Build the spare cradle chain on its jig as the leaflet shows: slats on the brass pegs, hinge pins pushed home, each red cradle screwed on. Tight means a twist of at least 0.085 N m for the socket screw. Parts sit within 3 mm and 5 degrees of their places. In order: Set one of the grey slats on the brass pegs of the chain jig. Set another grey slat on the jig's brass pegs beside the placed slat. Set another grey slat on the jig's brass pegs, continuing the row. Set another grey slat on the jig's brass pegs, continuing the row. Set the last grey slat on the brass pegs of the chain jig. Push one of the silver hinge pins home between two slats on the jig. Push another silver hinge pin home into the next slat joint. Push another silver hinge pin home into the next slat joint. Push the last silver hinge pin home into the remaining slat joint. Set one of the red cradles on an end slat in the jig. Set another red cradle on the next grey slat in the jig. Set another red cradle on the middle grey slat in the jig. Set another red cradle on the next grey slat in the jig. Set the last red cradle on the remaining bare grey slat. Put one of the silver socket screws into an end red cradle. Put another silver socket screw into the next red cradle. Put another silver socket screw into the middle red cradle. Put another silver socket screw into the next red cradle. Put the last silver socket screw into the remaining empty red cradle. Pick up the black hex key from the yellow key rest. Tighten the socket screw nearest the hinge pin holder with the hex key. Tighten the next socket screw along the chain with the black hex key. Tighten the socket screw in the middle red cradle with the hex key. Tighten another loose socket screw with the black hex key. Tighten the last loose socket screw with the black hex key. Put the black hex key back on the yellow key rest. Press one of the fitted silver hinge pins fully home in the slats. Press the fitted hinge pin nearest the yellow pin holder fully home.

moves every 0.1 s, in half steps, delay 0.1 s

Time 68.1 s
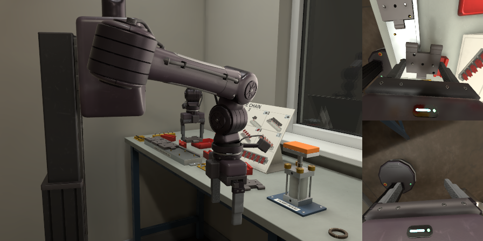C510 R520587433499600500526500404110e470499383 L510596655500600500594500534084e442499643

L427528513500482500500
L449526509500488500500
L472522504500494500500
L487512500
hold
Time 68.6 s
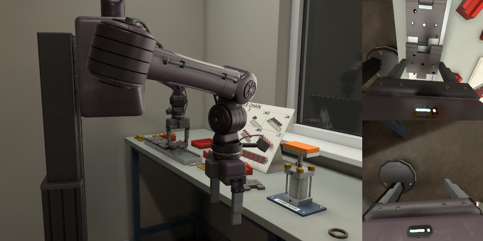C510 R520587433499600500526500404110e471499383 L494604658500600500589500546084e431498643

hold
hold
L498500499
L498504499502498501500
L498508499
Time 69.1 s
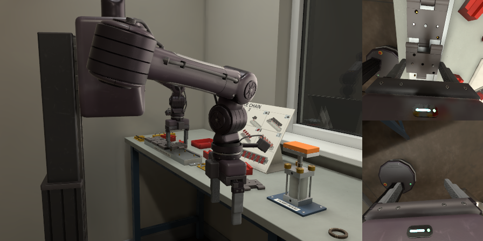C510 R520587433499600500526500404110e471499383 L493605658500600500589500546084e431498643

L499508497
L496508499
L496508499
L498506499
L501506498
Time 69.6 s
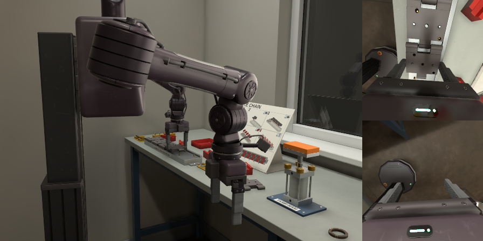C510 R520587433499600500526500404110e471499383 L493608658499600500588500547084e432499643

L499506497
L499506497
L498506499
L498506499
L498504499
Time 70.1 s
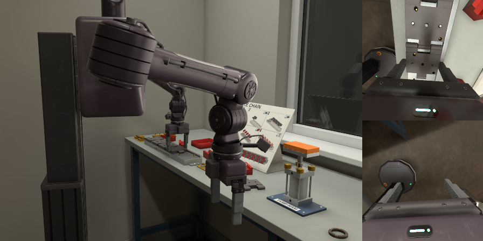C510 R520587433499600500526500404110e471499383 L493610658500600500588500547084e433499643

hold
hold
L500500500500500500500
hold
hold
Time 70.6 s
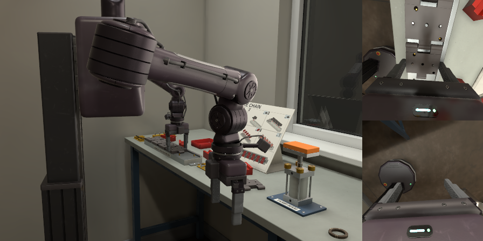C510 R520587433499600500526500404110e471499383 L493610658500600501588499547084e433499643

hold
L498500499500500500514
hold
hold
hold
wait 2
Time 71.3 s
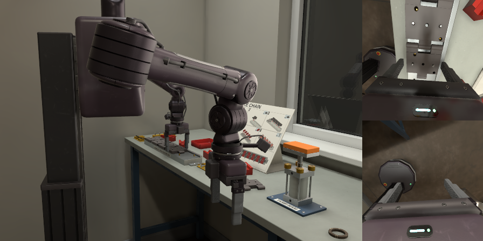C510 R520587433499600500526500404110e471499383 L493610658501600501588499547098e433499643

L498498499
L498490499
L499476497501500503500
L507472483
L519476466500502500500
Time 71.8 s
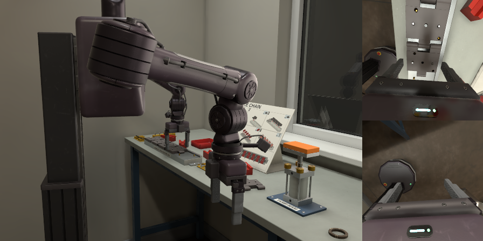C510 R520587433499600500526500404110e471499383 L494607658500600501588500547098e432499643

L531482449500504500500
L542488433500506500500
L550494421500508500500
L555498417500508500500
L557498413500508500500
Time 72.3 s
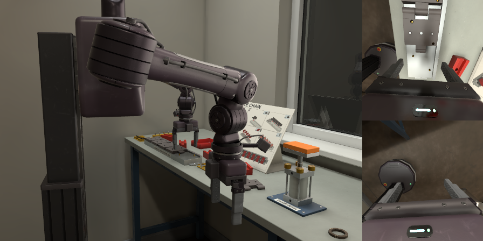C510 R520587433499600500526500404110e471499383 L505604641500600501591500542098e438500643

L555498410500508500500
L558498409500506500500e577510488
L558498409498506499500e581510483
L559498412498508499500e582512478
L557498411500508500500
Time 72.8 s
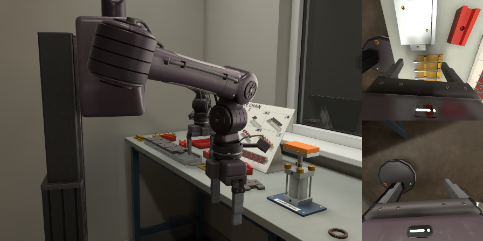C510 R520587433499600500526500404110e471499383 L521604616500600501593500536098e457503641

L557498411500508500500
L559498412500508500500
L557498411500508500500
L557498411500508500500
L557498411500506500500e578506438
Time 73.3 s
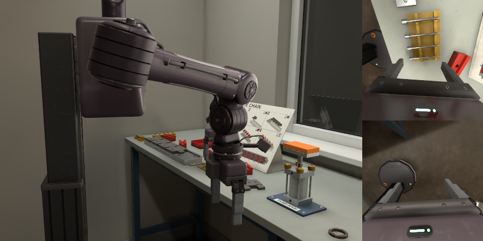C510 R520587433499600500526500404110e470499383 L538603592499600501596500528098e479507631

L557498411498506499500
L557498413499508497500
L555500417501508498500
L552504422500506500500
L545508428500506500500
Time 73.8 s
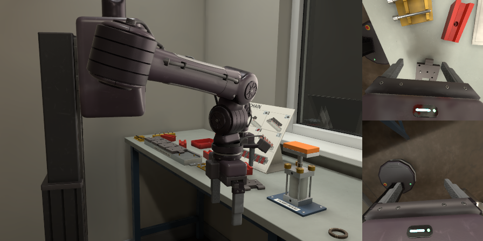C510 R520587433499600500526500404110e470499383 L554604567499600501598500522098e498510612

L533512447
L520514469499504497500
L508512488
hold
L497500501500500500500
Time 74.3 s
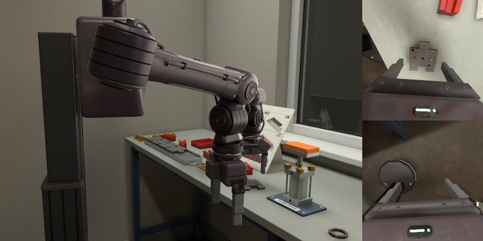C510 R520587433499600500526500404110e470499383 L561607557500600501598500519098e506512598

hold
hold
hold
hold
L497498503
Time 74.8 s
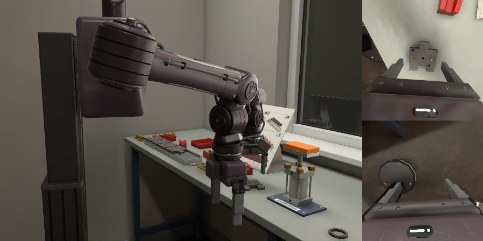C510 R520587433499600500526500404110e470499383 L561607557499600501598500519098e506512597

L496498505
hold
hold
hold
L498508499
L498520499
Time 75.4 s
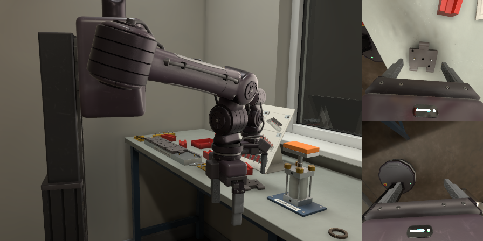C510 R520587433499600500526500404110e470499383 L561607557499600501598500519098e506512598

L497530501
L499532502498500499500
L499528502
L497522501
L498512499
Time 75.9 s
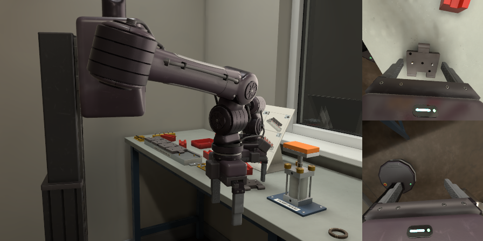C510 R520587433499600500526500404110e470499383 L562615557499600500598501519098e506516596

hold
hold
hold
L497498503501500498460
L497498503501500498460
L497498501500500500460
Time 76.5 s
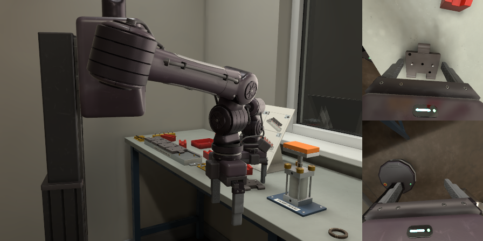C510 R520587433499600500526500404110e470499383 L561616557500600500598500519098e506517595

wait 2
L497500501500500500460
L497500501500500500490
L497500503500500500490
L497492501500500500490
L497480501
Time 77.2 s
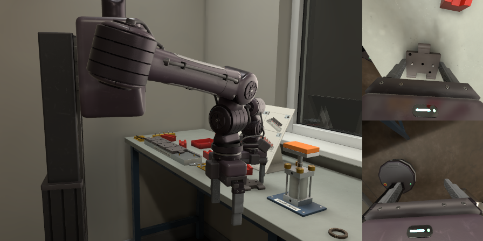C510 R520587433499600500526500404110e470499383 L562616557500600500598500519084e506517595

L497464503500502500500e501474509
L494452506500504500500
L488448513498512499500
L480454525498522499500
L474464536500532500500
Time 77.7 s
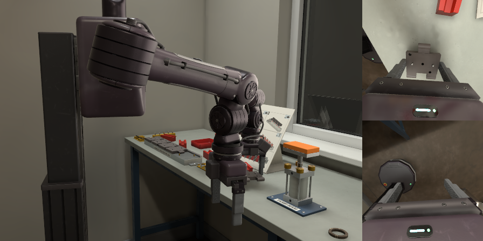C510 R520587433499600500526500404110e470499383 L561607558500600500599500514084e505511600

L470474543500540500500
L464484547500548500500
L461490553500552500500
L460494555500552500500
L459498556500554500500
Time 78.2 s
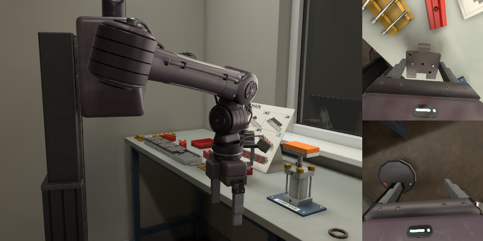C510 R520587433499600500526500404110e470499383 L552601570500600500596500474084e498505613

L457500556499554502500
L459498556499554502500
L460498555500554500500
L460498555500554500500e457480537
L457498556500554500500e461480532
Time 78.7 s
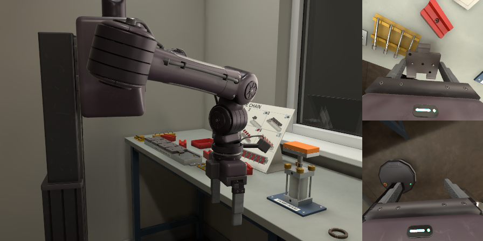C510 R520587433499600500526500404110e470499383 L543601584500600500574500433084e487501625

L459498556500554500500e459482529
Re506500500 L459498556500554500500
L459498556500556500500
L457498556500556500500
L460496555500554500500e456484522
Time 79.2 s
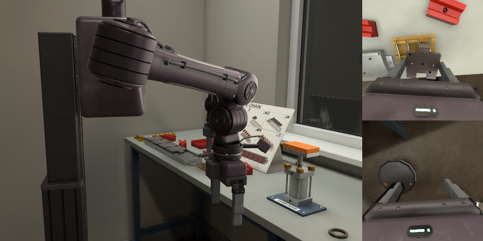C510 R520588433499600500526500404110e470499383 L532601599500600500531500405084e474497634

L460498555500554500500e456486520
L460498555500556500500e452490519
L457498556500554500500
L459498556500554500500
L460498555500556500500
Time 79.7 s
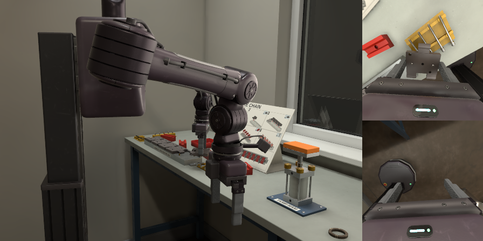C510 R520587433499600500526500404110e470499383 L520600616500600500474500403084e460494640

L460498555500556500500e450508512
L458498554500554500500
L461500553500552500500
L464502549500550500500
L467506546500546500500
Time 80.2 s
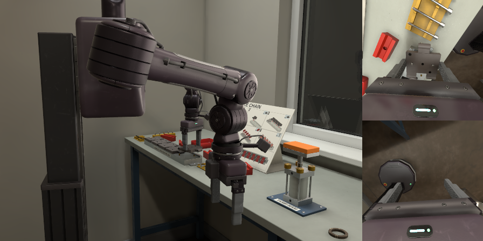C510 R520587433499600500526500404110e470499383 L509600631500600500429500429084e445496643

L472510535502538501500
L480514523502524501500
L490512512500512500500
hold
L498500499
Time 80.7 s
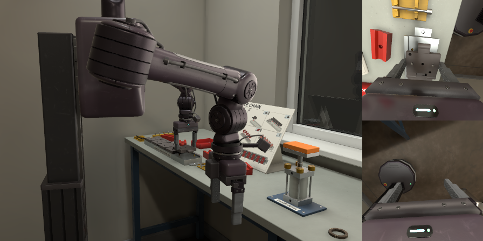C510 R520587433499600500526500404110e471499383 L503604640500600500412500453084e439497643

hold
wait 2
L499498497
L499498496
L499498496500502500500
hold
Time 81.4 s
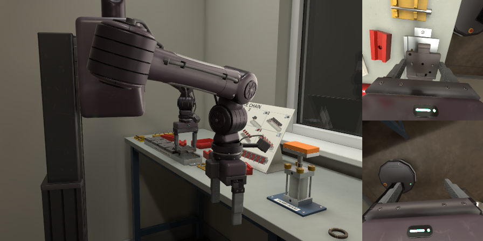C510 R520587433499600500526500404110e471499383 L503604639500600500412500453084e440497643

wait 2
L499500497
L499504497
L498506499
L500506500
L501506498
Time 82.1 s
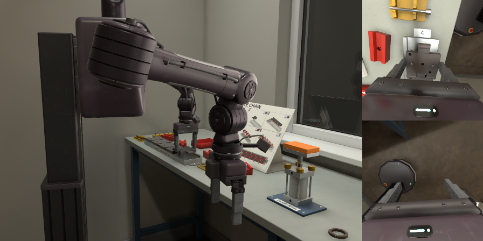C510 R520587433499600500526500404110e471499383 L503605639500600500411500454084e440497643

L499506497
L498506499
L498506499
L496506499
L498508499
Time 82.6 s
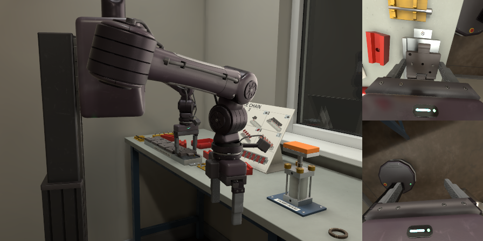C510 R520587433499600500526500404110e471499383 L503607639500600500411500454084e442497643

L498508499
L499506497
L499506497
L499506497
L499504497
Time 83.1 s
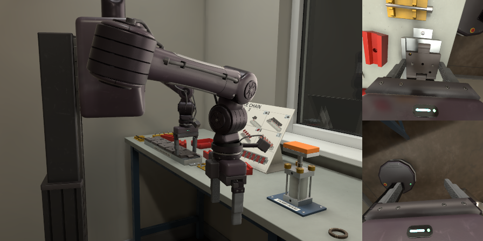C510 R520587433499600500526500404110e471499383 L503610639500600500411500454084e443497643

L499504497500500500500
hold
L500498500
L498498499
hold
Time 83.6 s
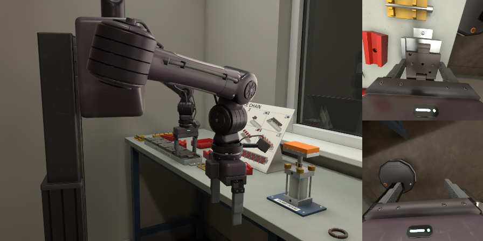C510 R520587433499600500526500404110e471499383 L503610639500600500411500454084e443498643

hold
hold
hold
L499500497500500500514
hold
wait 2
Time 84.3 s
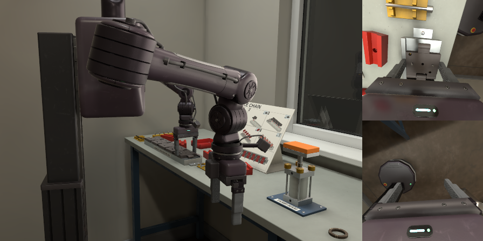C510 R520587433499600500526500404110e471499383 L503610639500600500411500454084e443498643

hold
hold
L498498499
L498492499
L498482499
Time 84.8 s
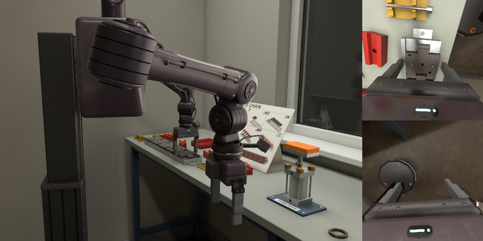C510 R520587433499600500526500404110e471499383 L503610639500600500411500454098e443498643

L498476499
L498476499
L498482499
hold
L498498499
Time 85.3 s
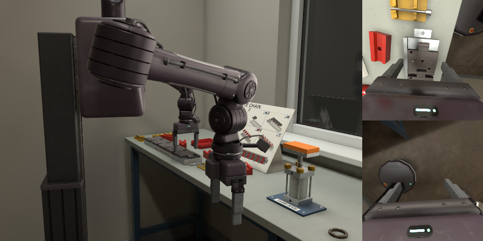C510 R520587433499600500526500404110e471499383 L503605639500600500411500454098e440497643

hold
L498498499500500500460
L500496494500492500460
L502492488500480500460
L507492477500464500500
L514494469500448500500
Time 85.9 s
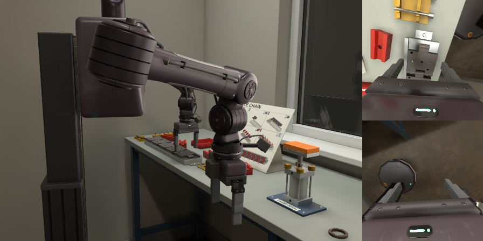C510 R520587433499600500526500404110e471499383 L504604637500600500417500444089e440497643

L516496461500436500460
L518496455500426500460
L519498452501422498468
L517498451501420498500
L517500453500418500500
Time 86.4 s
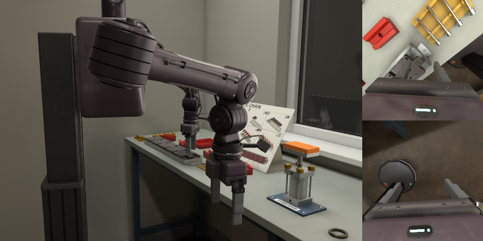C510 R520587433499600500526500404110e471499383 L509603625500600500469500405051e446497643

L519500453500420500500
L516504455500426500500
L515510459500432500500
L511514470500448500500
L506518481500466500500
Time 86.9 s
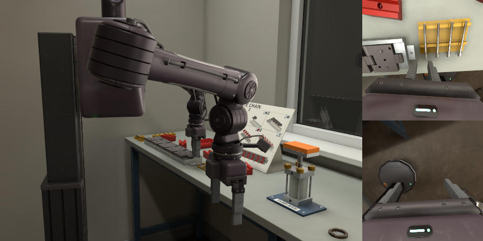C510 R520587433499600500526500404110e471499383 L514605613500600500537500407026e455500642

L503514490500484500500
hold
hold
L497498501499500497500
hold
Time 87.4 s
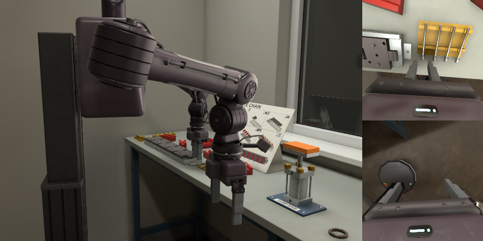C510 R520587433499600500526500404110e470499383 L515607612500600500547500412026e458501641

L498502499500500500500
L498510499
L497520501
L497526501
L497526501
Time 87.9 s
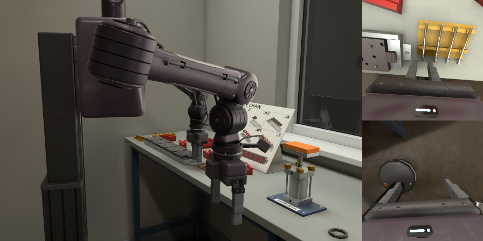C510 R520587433499600500526500404110e470499383 L515611612500600500547500412026e458502641

L498524499
L498518499
L500508500
hold
hold
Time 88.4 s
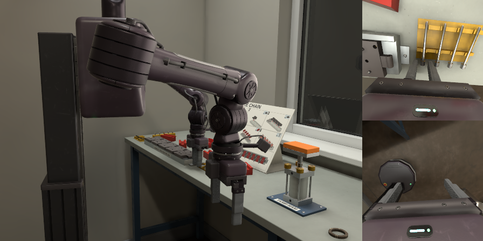C510 R520587433499600500526500404110e470499383 L515616612500600500547500412026e460504640

hold
hold
L497500501
hold
hold
L497498501500500500474
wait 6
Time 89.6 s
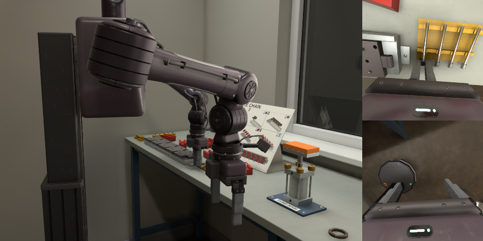C510 R520587433499600500526500404110e470499383 L515616612500600500547500412011e460504640

L497488501
L497474501
L498462499
L498454499
L489458509
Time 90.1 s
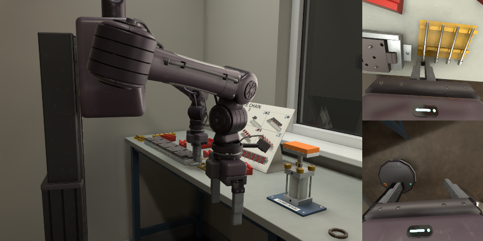C510 R520587433499600500526500404110e470499383 L515609612500600500547500412010e458503641

L477470526
L464482543
L450490558
L441494569
L434496576
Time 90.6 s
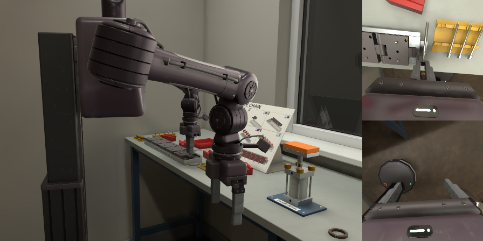C510 R520587433499600500526500404110e470499383 L506603623500600500547500412010e446500643

L431498579
L431500579
L431500579
L431500581
Re503500503 L431498581e445500487
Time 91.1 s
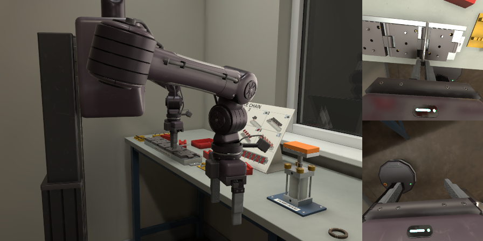C510 R520587433499600500526500404110e471499383 L487603645500600500547500412010e425497642

L431498581
L433498580
L431498579
L431498579
Re501500503 L433498580e483502493
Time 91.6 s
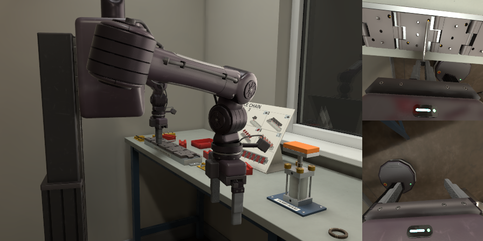C510 R520587433499600500526500404110e471499383 L468603668500600499547500412010e413496639

L431500579
L434500578
L437502573
L444506566
L455510549
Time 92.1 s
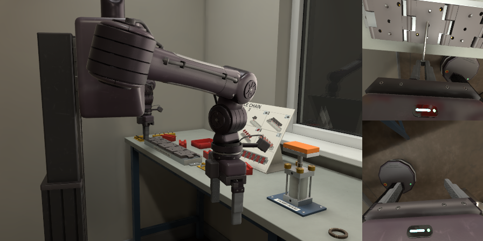C510 R520587433499600500526500404110e471499383 L451604690500600499547499412010e412496638

L474512530503500499500
L486510512
hold
hold
hold
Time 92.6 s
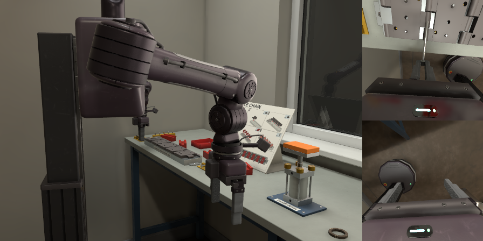C510 R520587433499600500526500404110e471499383 L445607696500600500547500412010e416497640

hold
hold
L501498496
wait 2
L486500491
L472504483
